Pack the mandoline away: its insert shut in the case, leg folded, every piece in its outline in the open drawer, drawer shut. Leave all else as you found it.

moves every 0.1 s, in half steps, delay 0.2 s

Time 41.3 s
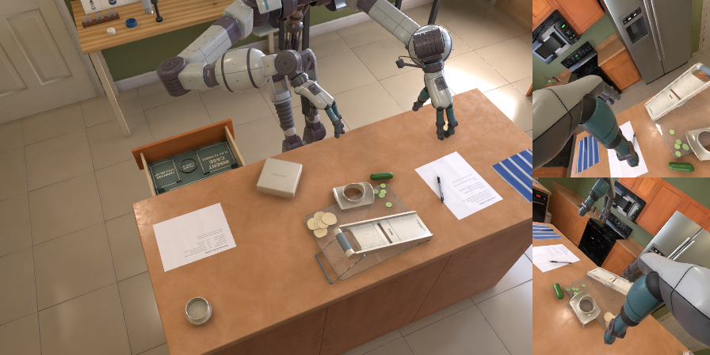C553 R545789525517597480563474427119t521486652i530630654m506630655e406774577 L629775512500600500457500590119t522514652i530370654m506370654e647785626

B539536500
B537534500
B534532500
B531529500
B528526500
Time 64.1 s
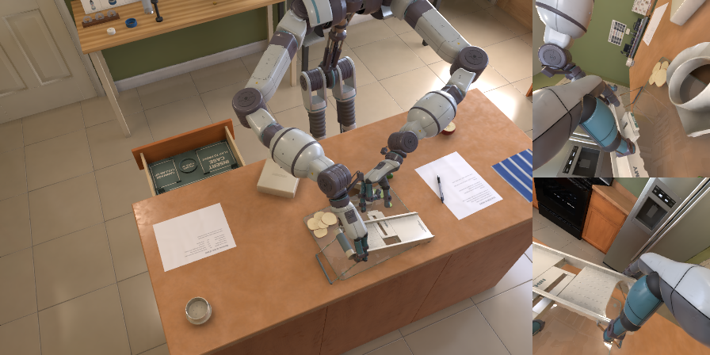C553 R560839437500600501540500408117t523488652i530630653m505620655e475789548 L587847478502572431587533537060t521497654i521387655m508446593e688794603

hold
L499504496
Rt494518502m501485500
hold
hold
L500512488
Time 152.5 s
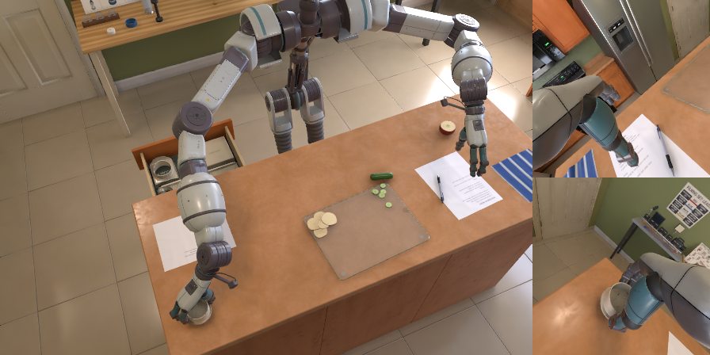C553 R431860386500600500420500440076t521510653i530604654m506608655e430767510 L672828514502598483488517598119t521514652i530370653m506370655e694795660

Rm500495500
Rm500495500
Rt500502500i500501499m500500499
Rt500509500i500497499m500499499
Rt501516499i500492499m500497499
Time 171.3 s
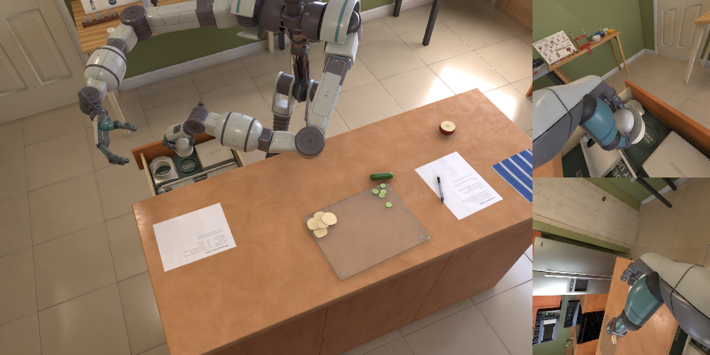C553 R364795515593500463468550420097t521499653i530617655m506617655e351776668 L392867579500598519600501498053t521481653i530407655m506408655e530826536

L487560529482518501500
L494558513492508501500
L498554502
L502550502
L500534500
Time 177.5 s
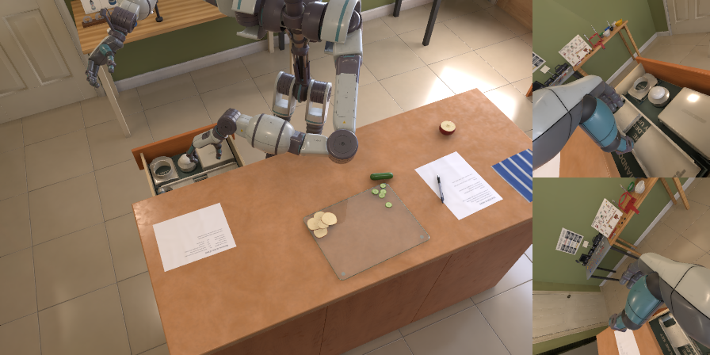C553 R335769581518517403415553494075t521510653i530606655m506606655e375759745 L423868559496600498600505507075t521490653i530394655m506394655e561823527

R479552544506560489500 L573470439498482500500
R485582531507572485500 L589464426498480502500
R489604508505576481500 L595462417498478502500e605468496
R491622485505572481500 L595464415500478502500e606464500
R493632473503568479500 L593464413500478502500e602462505
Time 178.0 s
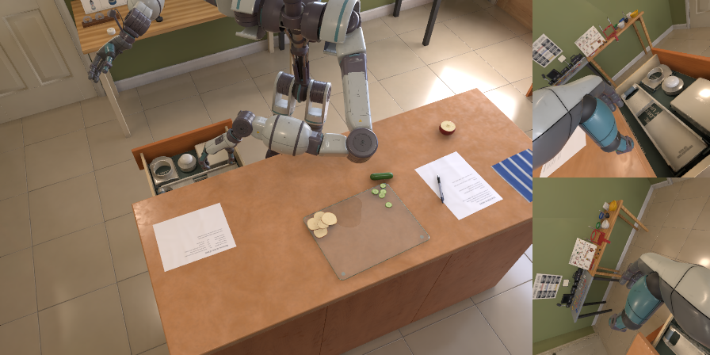C553 R327779593475522406426558533075t521510653i530606655m506606655e375759745 L439862544495600496598506520075t521490653i530394655m506394655e579819526

R497634468503564479500 L593464415500478502500e601464511
R500632467503562479500 L593460417498478502500e598462514
R502630467503562479500 L596458419498478502500e594462518
R500632467502562477500 L596462419498478502500e591462521
R498632466502562477500 L595460417499478504500e590460525
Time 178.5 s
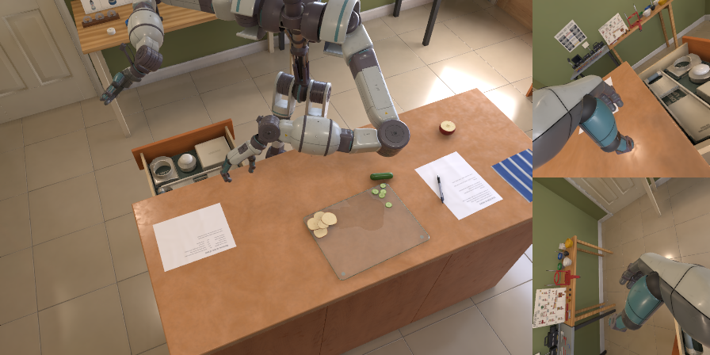C553 R323810588432530433466568565075t521510653i530606655m506606655e358765714 L462852523493600494592509539075t521490653i530394655m506394655e605810527

R496632464502560477500 L595462417499478504500e584458528
R494630466502562475500 L595460417498478502500e580458529
R489626473499564472500 L595460417498478502500e572460530
R482622481496566466500 L595460417498478502500e568462531
R474614488493568461500 L596462419498478502500e565462534
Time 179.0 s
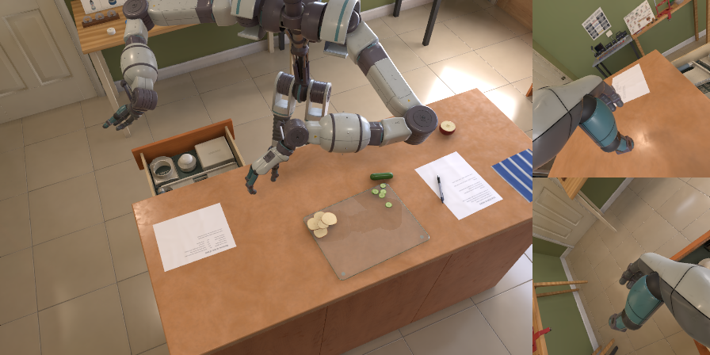C553 R321843582414545474516571569075t521510653i530606655m506606655e351776680 L486842502491599491582513555075t521490653i530394655m506394655e628800534

R463602498488566455500 L594462419498478502500e558464533
R455590510484564452500 L594460419499478504500e552464532
R449576523479562451500 L592462421499478504500
R445562532477560447500 L585464429498480502500
R440550539473558448500 L571470441498482502500
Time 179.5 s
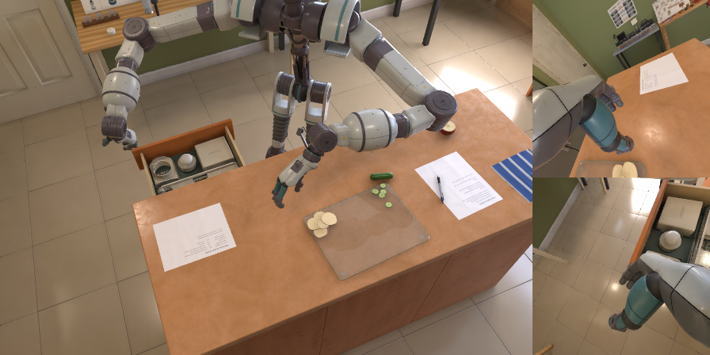C553 R315872582433572517572558538075t521510653i530606655m506606655e353787661 L510832481490599489570515570075t521490653i530394655m506394655e643791542

R436540543471554450500 L551478455498488500500
R439534547472548454500 L532488472500492500500
R450526541473540462500 L514492485
R462522537478536469500
R469518532481532473500 L500500500498500500500
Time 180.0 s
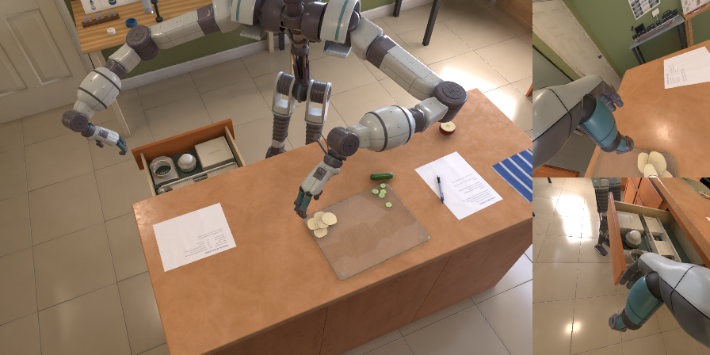C553 R303886591482596520597521485075t521510653i530606655m506606655e355795658 L526826467490599487560517578075t521490653i530394655m506394655e650786547

R479518540481542473500
R491522554478556469500
R502520559481556475500
R516510546485542486500
R527500536491534493500e484470653
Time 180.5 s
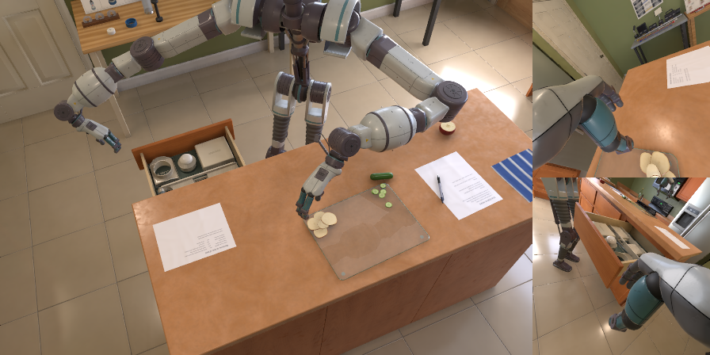C553 R298891601514599502585489449075t521510653i530606655m506606655e359804653 L527826466489598486559517579075t521490653i530394655m506394655e650786547

R536496532493534493500
R542498533493538493500
R552498532493538497500
R558492533496536501500
R564488532498534502500
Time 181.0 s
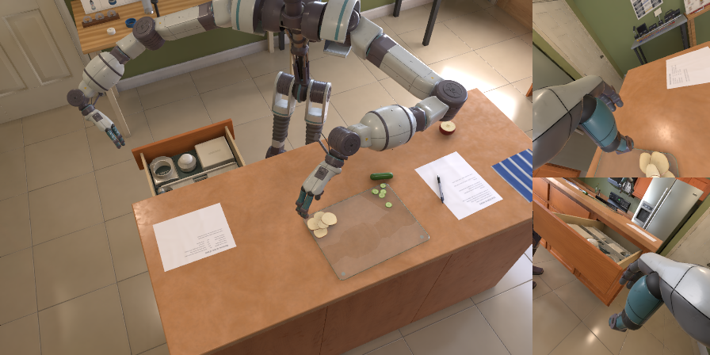C553 R304893609521597488562478424075t521510653i530606655m506606655e356798687 L527825466489598486559518579075t521490653i530394655m506394655e650786547

R571486532498536502500
R583484532501542504500
R598482536503546506500
R596482536503544506500
R583488534503536506500
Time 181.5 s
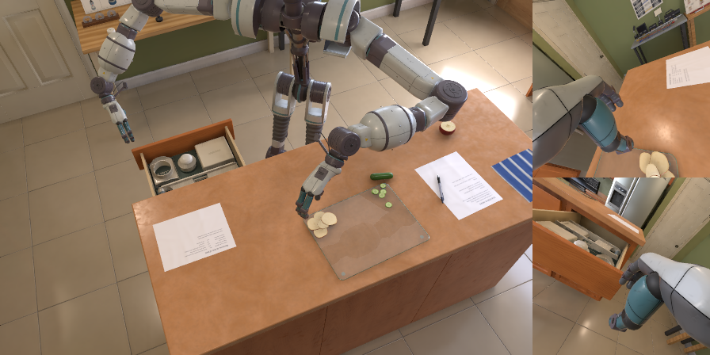C553 R319890616513597482534478409075t521510653i530606655m506606655e357771711 L526825466489598486559518579075t521490653i530394655m506394655e650786547

R568494527503530504500
R561496522503528504500
R552516519502524502500
R543546517502518502500
R528572511500512502500
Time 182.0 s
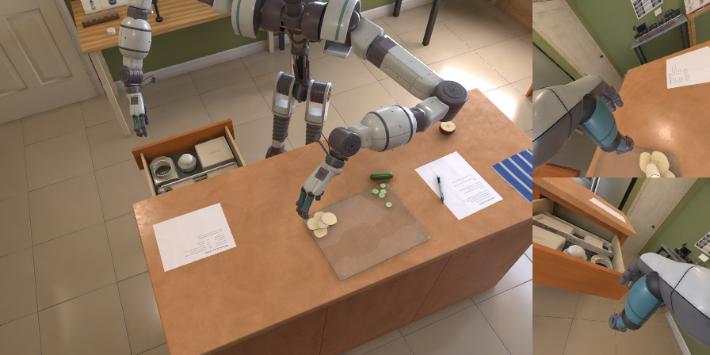C553 R338887623502598482504482402075t521510653i530606655m506606655e362750720 L527826466489598486559518579075t521490653i530394655m506394655e650786547

R511582504
R500576500
R500562500
R500536500
R500514500
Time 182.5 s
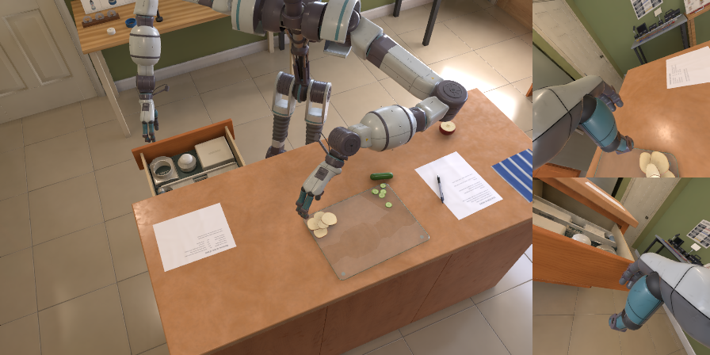C553 R344903626500598482495482402075t521510653i530606655m506606655e361761721 L527825466489598486559518579075t521490653i530394655m506394655e650786547

hold
hold
hold
hold
R502500498
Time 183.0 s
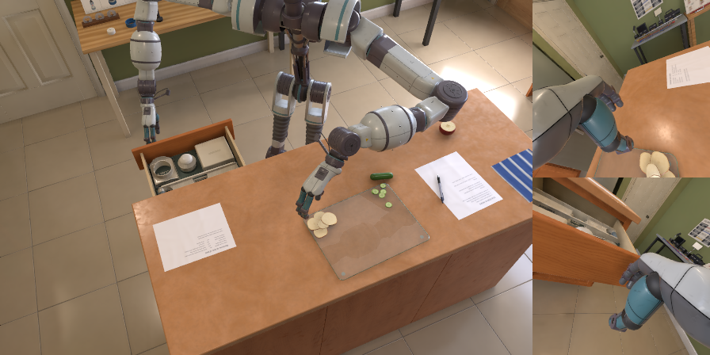C553 R344908626499598483495483402075t521510653i530606655m506606655e360765719 L527825466489598486559518579075t521490653i530394655m506394655e650786547

R506500487
R512500474
R514500465
R514500465
R512500465
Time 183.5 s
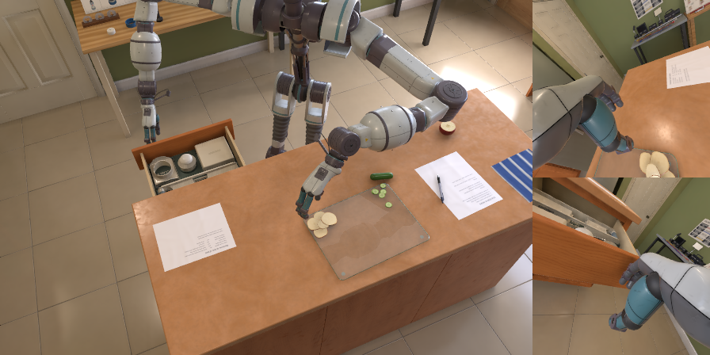C553 R345908623500598482495482402075t521510653i530606655m506606655e360765718 L527825466490598486559518579075t521490653i530394655m506394655e650786547

R514500465498500500500
R520504454490500500500 L500500500
R524506441482500501500i500501500m500502500
R527510432474500502500
R530510428472498503500i501503500
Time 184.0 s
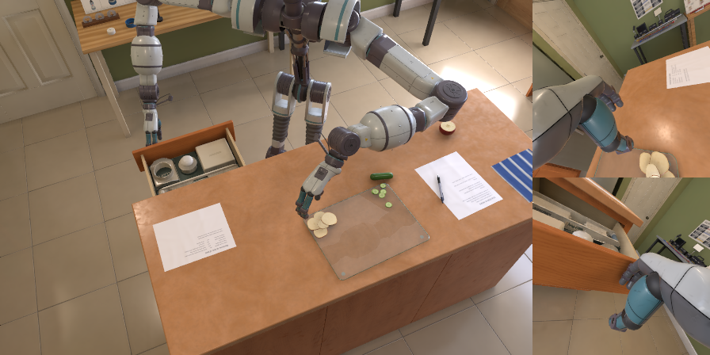C553 R348908615500598480495480402073t521510653i529604655m506604655e359769716 L526825466490598486559518579075t521490653i530394655m506394655e650786547

R530512428470500503500i501505500
R530512428470500503500i501506500
R530514428470500501500
R530512426470500501500i501506500
R532514426470500501500i501507500
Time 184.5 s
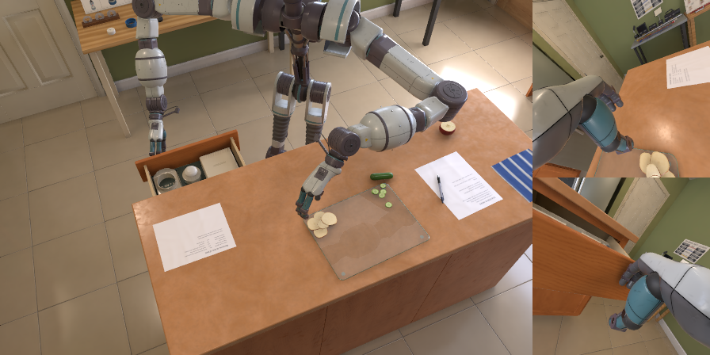C553 R355911597498591458495458409074t521511653i529603655m506606655e357780707 L527825466490598486559518579075t521490653i530394655m506394655e650786547

R532514426470500503500
R532514426470500503500i501507499
R532512426470500503500
R530514428472500501500
R530512428474500500500
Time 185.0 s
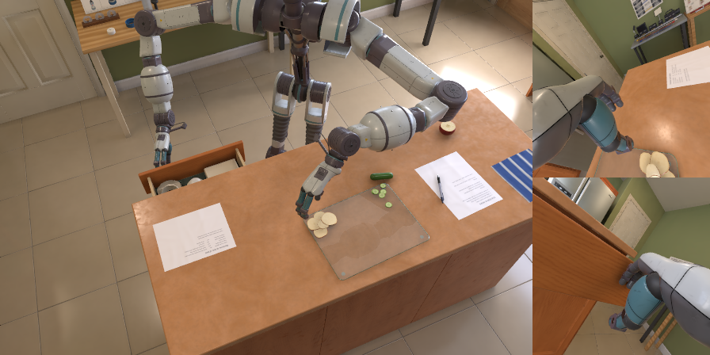C553 R362914578497577437496437423074t521511653i530605655m506606655e357796695 L526825466490598486559518579075t521490653i530394655m506394655e650786547

R529508432482500501500
R528504436490500502500
R526500441
R525500443i500504501
R521500448
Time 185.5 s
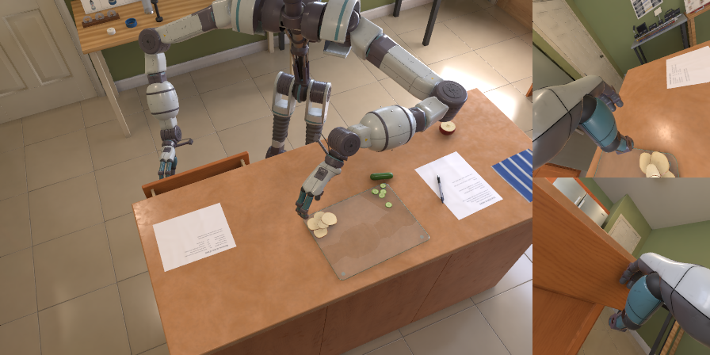C553 R369916561497565424496424435076t521511653i530607654m506606655e360810684 L526825466490598486559518579075t521490653i530394655m506394655e650786547

R518500454i500503501
R517498458
R518498460
R516500463i501502499
R514500465
